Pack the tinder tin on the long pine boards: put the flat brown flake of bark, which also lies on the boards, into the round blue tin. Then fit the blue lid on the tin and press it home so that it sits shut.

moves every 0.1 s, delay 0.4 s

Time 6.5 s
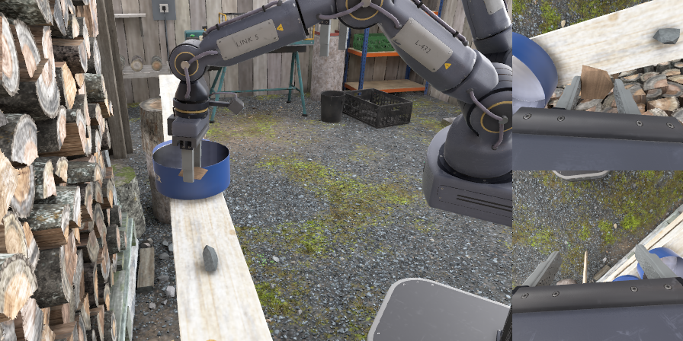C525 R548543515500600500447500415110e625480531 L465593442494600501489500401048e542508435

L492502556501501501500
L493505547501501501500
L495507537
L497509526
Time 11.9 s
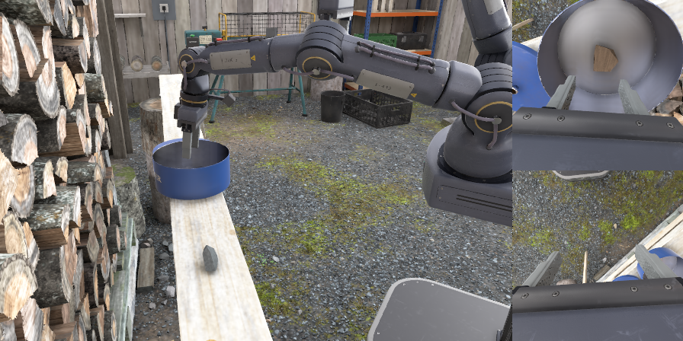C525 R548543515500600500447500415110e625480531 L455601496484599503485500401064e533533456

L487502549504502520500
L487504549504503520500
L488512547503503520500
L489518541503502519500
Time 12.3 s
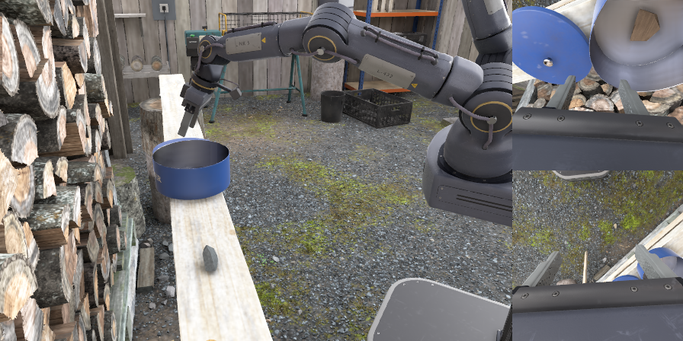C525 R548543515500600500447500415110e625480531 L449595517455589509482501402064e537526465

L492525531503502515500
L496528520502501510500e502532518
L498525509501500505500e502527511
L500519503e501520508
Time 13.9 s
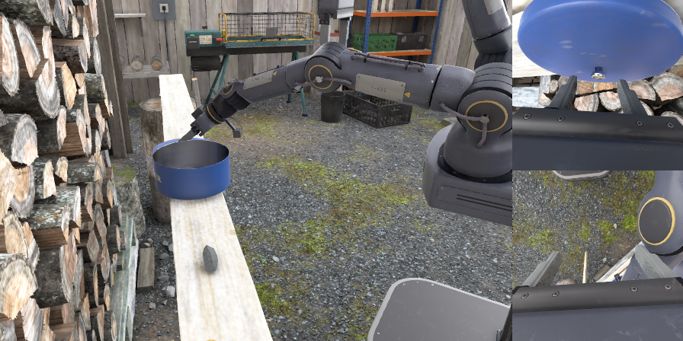C525 R548543515500600500447500415110e625480531 L442614542427566517477500403053e541546484

hold
hold
hold
L502499499500500500460
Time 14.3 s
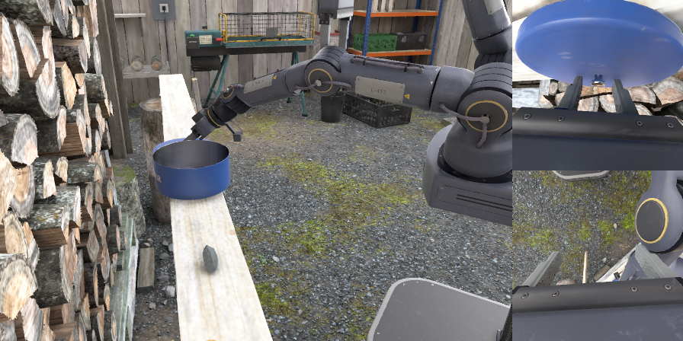C525 R548543515500600500447500415110e625480531 L443616542427566517477500403044e541548485

L502498499500500500460
L502498500500500501460
hold
L501499500500500500466
hold
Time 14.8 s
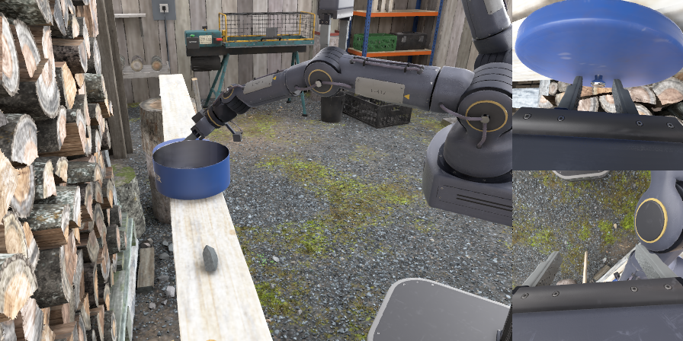C525 R548543515500600500447500415110e625480531 L442616542427566517477500403044e541549485

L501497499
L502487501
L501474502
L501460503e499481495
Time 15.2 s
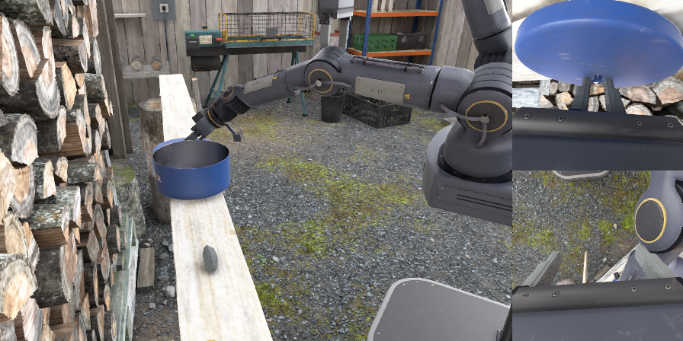C525 R548543515500600500447500415110e625480531 L442616542426566517478500403020e542549485

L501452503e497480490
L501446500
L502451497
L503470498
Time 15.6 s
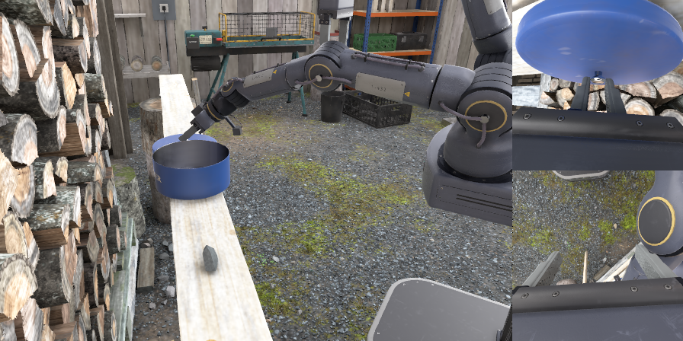C525 R548543515500600500447500415110e625480531 L442607543426565517477500403017e541543484

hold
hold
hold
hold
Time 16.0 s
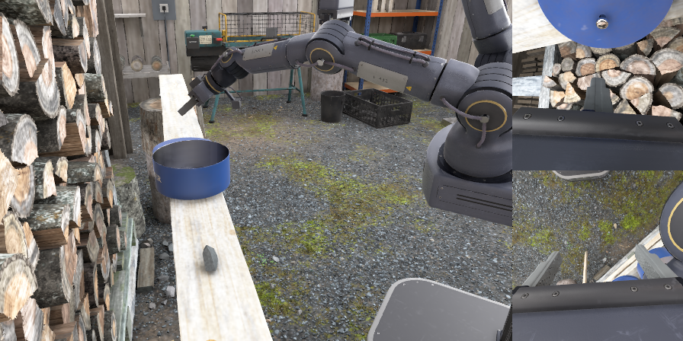C525 R548543515500600500447500415110e625480531 L442589543426565517477500403000e541533480

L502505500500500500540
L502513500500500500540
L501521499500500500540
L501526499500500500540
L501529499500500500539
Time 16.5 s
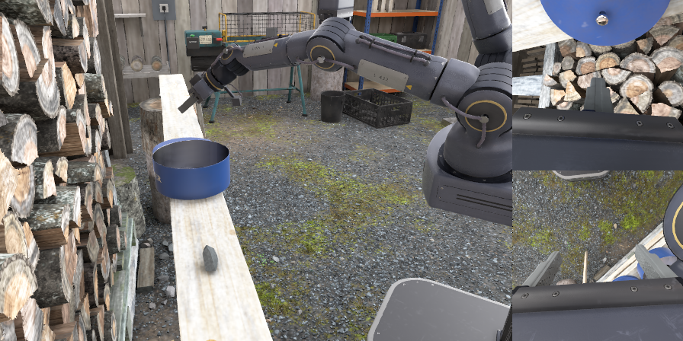C525 R548543515500600500447500415110e625480531 L442589543427566517477500403000e541533480

L502530500
L502529500
L502528500500500501500
L501523499
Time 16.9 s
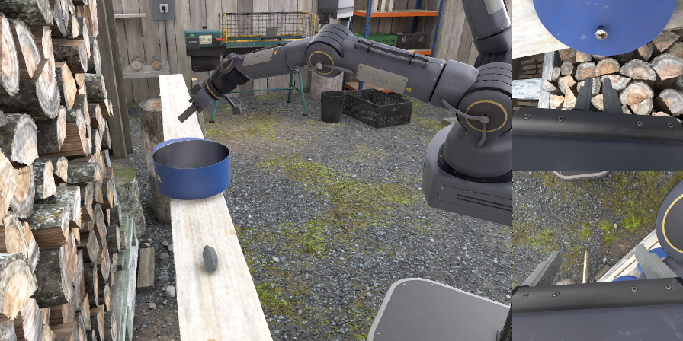C525 R548543515500600500447500415110e625480531 L442599543427566517478500403029e541539482

L502519500
L501511499
L502508499
hold
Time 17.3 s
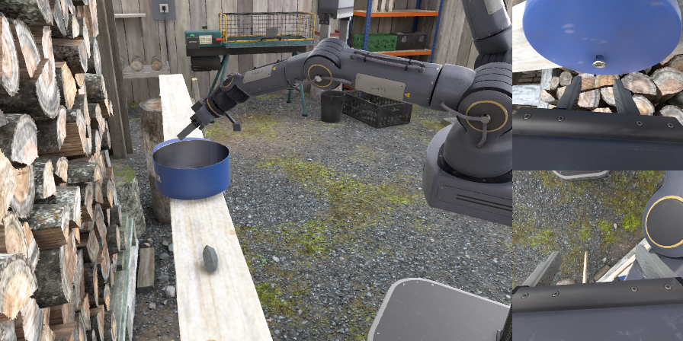C525 R548543515500600500447500415110e625480531 L443611543426566517478500403047e541547484

hold
hold
L501499500500500500460
L501499500500500500460
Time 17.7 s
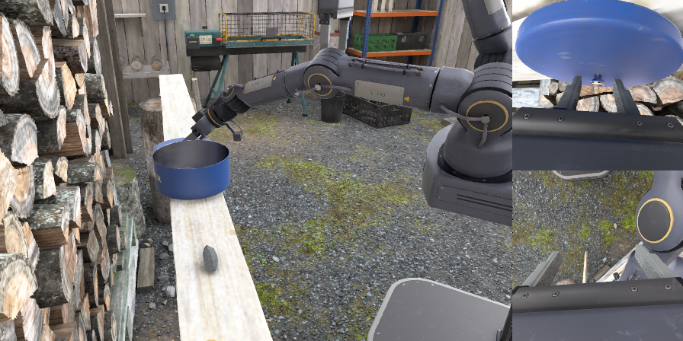C525 R548543515500600500447500415110e625480531 L443616543426565517477500403047e541550484

L502499500500500500460
hold
hold
L501499499500500500469
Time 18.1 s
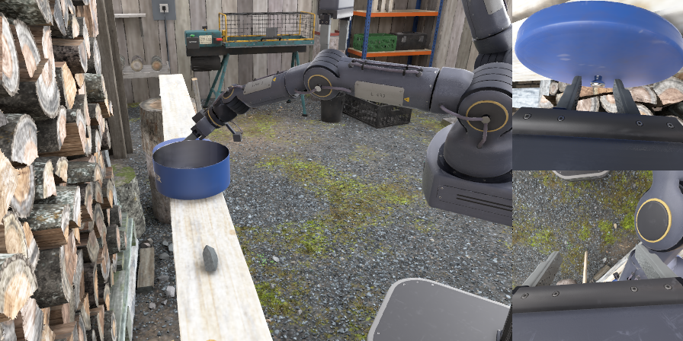C525 R548543515500600500447500415110e625480531 L442617543426566517477500403047e541551484

hold
hold
L502498499
L502492500
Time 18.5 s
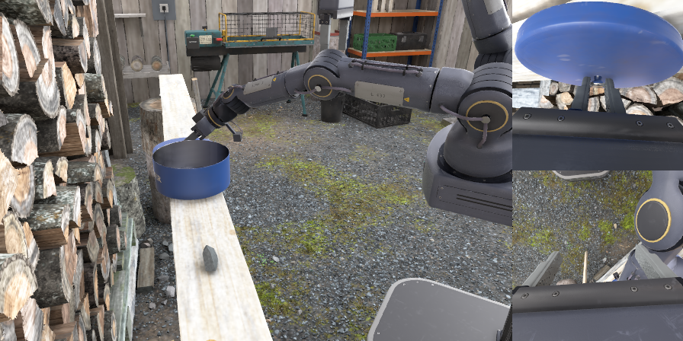C525 R548543515500600500447500415110e625480531 L442616543426566517477500403020e541551484

L501484501
L501473502
L501464501
L501455501
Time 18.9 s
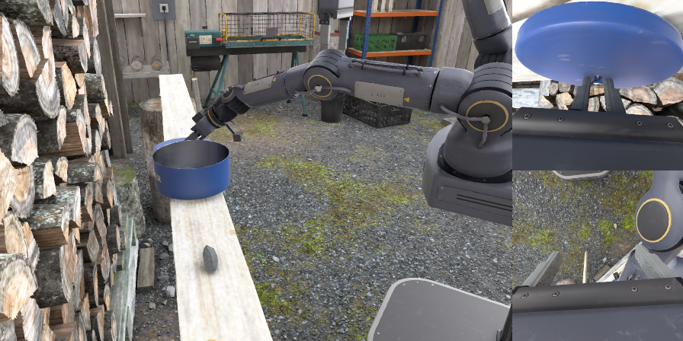C525 R548543515500600500447500415110e625480531 L443616543427566517478500403020e541550484

L502448500
L504448494
L506453484e500461479
L509467469
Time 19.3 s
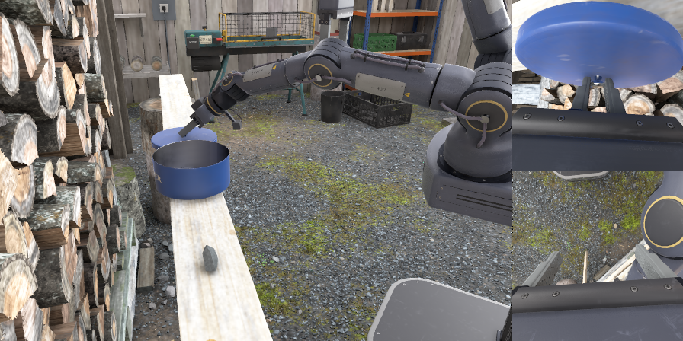C525 R548543515500600500447500415110e625480531 L442605544426566517477500403020e541544483

L512483456
L514495449
L515500448
L516504448
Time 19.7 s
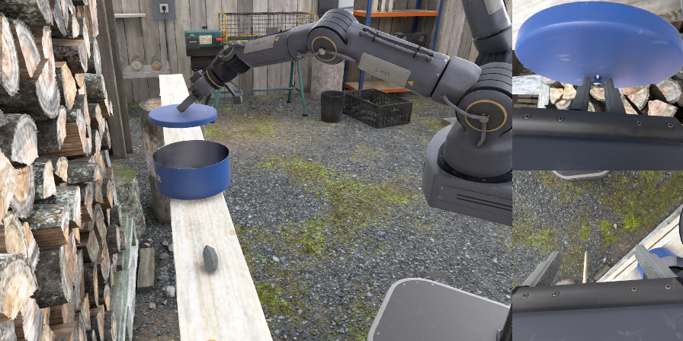C525 R548543515500600500447500415110e625480531 L444584537426566517477500403020e542524474

L515505449
L515506450
L514508451e509483482
L513512458e507489487
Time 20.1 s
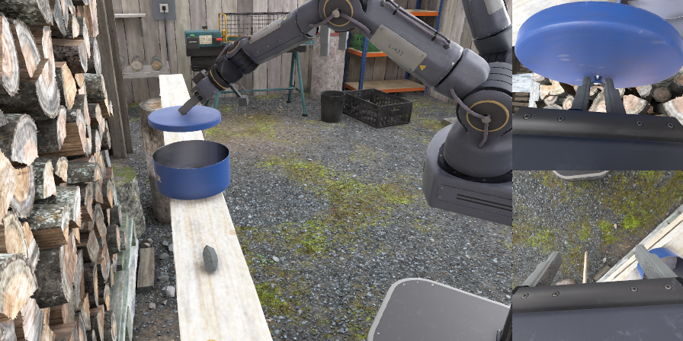C525 R548543515500600500447500415110e625480531 L449584516426565517477500403020e545507461

L510514468
L507514481
L504512491
L502508497
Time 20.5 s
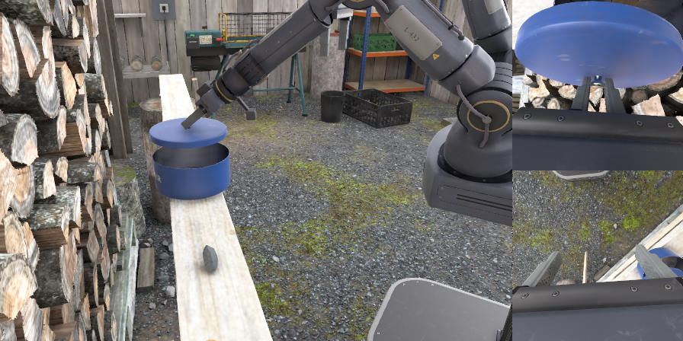C525 R548543515500600500447500415110e625480531 L454587496426566517477500403020e550499454

hold
hold
hold
L501500500
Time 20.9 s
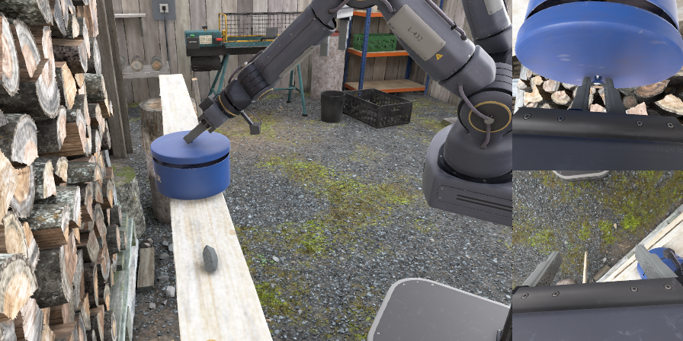C525 R548543515500600500447500415110e625480531 L456593491427566517477500403020e548500451

L501502500
L501504500
L501504500
L501505500
L501504500
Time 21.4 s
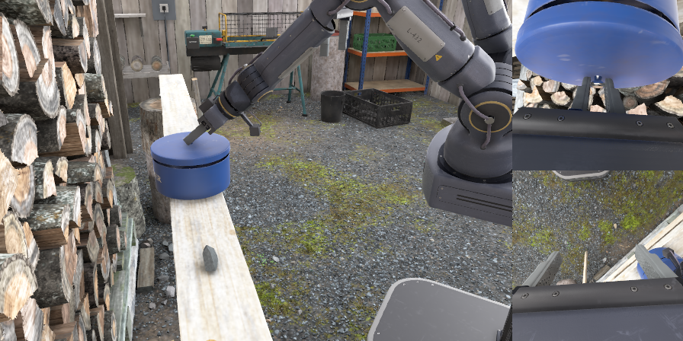C525 R548543515500600500447500415110e625480531 L456593491427566517477500403020e548501451

L502504500
L502504500
L502505500
L501504500
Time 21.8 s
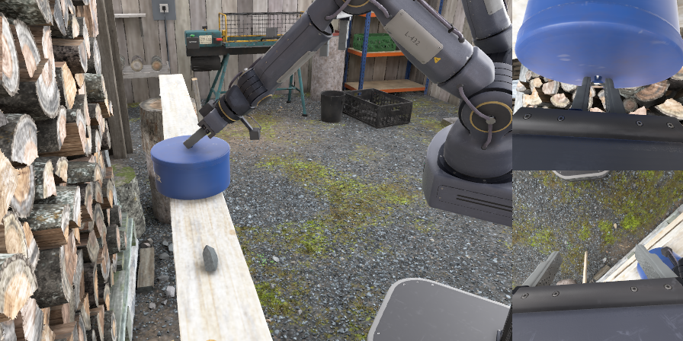C525 R548543515500600500447500415110e625480531 L455596491427566517478500403020e547502450

L501504500
L502504500
L503506500
L503507500
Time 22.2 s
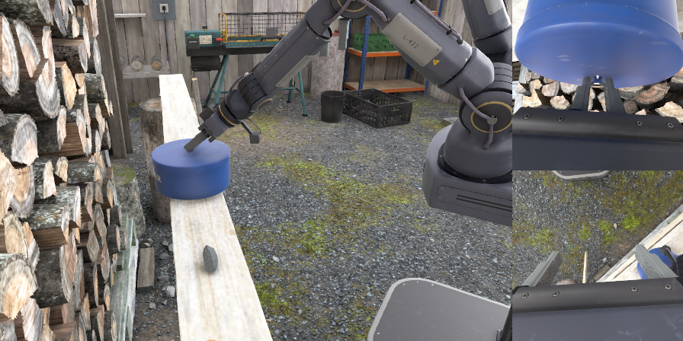C525 R548543515500600500447500415110e625480531 L456598491427566517477500403020e545504449

L503509500
L501499500500500500500
L501499500500500499500
hold
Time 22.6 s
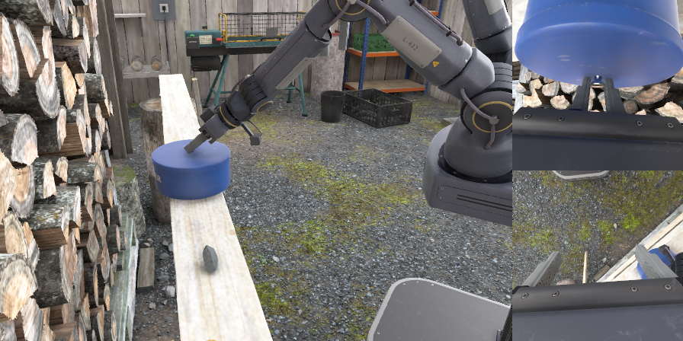C525 R548543515500600500447500415110e625480531 L456599491426565517478500403020e544505448

hold
hold
hold
L501499500500500500530
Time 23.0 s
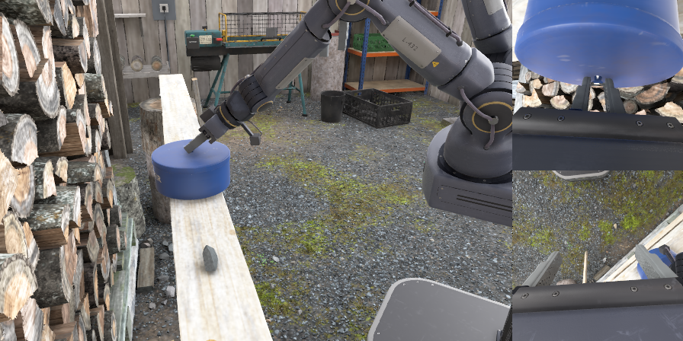C525 R548543515500600500447500415110e625480531 L456599491426565517478500403020e544505448

hold
hold
hold
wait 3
L502492500
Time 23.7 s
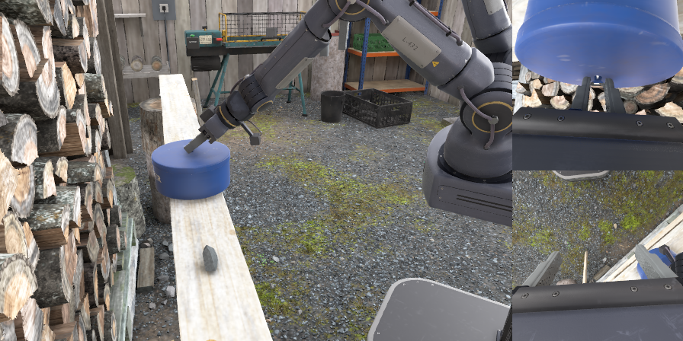C525 R548543515500600500447500415110e625480531 L456599491426565517478500403034e544505448

L503482500
L506470499
L511463497
L517459495e528470502
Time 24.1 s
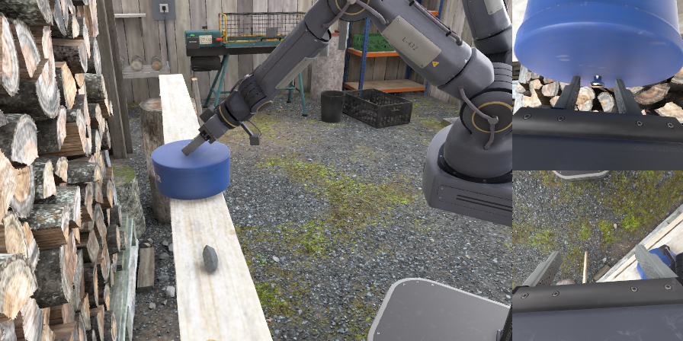C525 R548543515500600500447500415110e625480531 L456598490426565517478500403050e545504448

L522457494e530470495
L523462494
L522470493500500499500
L518479495
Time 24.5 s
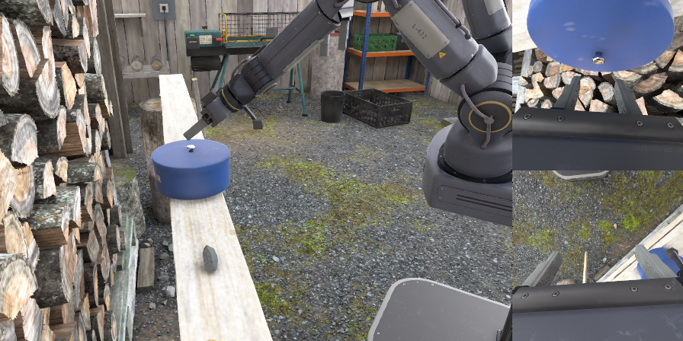C525 R548543515500600500447500415110e625480531 L459584489426565517477500403050e554494449

L514485496
L509491498
hold
hold
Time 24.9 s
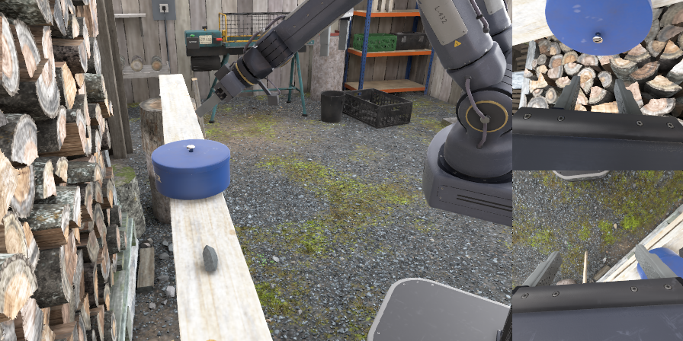C525 R548543515500600500447500415110e625480531 L468571486427566517477500403050e564485443

hold
hold
hold
hold
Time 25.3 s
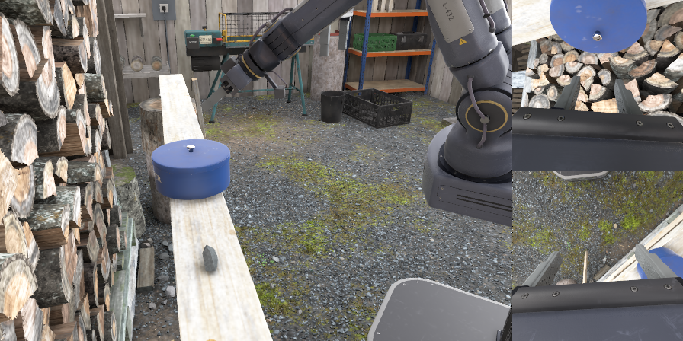C525 R548543515500600500447500415110e625480531 L470569486427566517477500403050e566483441

hold
hold
hold
hold
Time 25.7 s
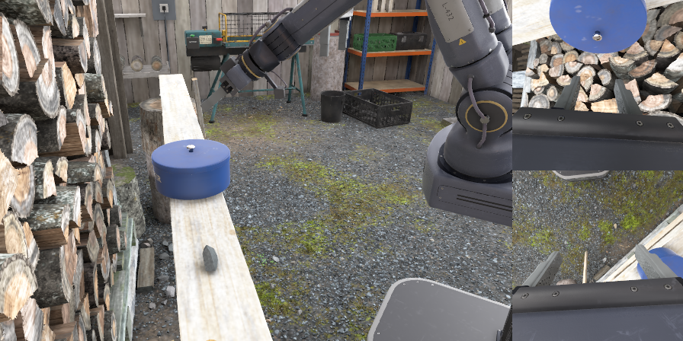C525 R548543515500600500447500415110e625480531 L470569486427566517477500403050e566484441

hold
hold
hold
hold
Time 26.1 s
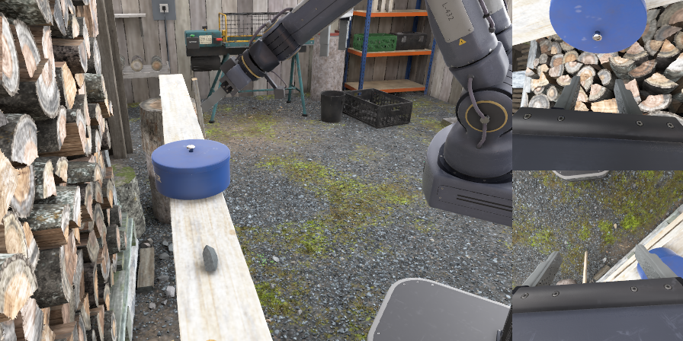C525 R548543515500600500447500415110e625480531 L470569486427566517477500403050e566484441

done
